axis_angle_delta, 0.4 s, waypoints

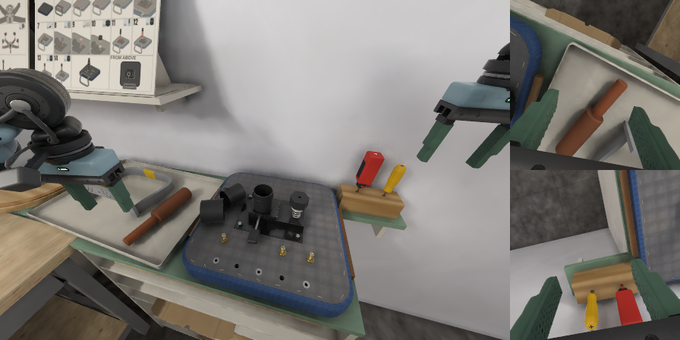R 456 -362 325, 2 1 -100, 25 97 1, 70. L 434 308 224, 1 1 -100, 6 100 1, 71. Base. Head 0 35. Camera 184 1 486, 82 0 -57, 0 -100 0

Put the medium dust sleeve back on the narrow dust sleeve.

right position: 0.1 -0.1 -0.1; rotation: 0.75 0.66 -0.07 0.1
left position: 8.1 -11.5 -2.6; rotation: -0.05 -0.42 -0.91 24.8; gripper: 8.1
base: 0.0 0.0 0.0
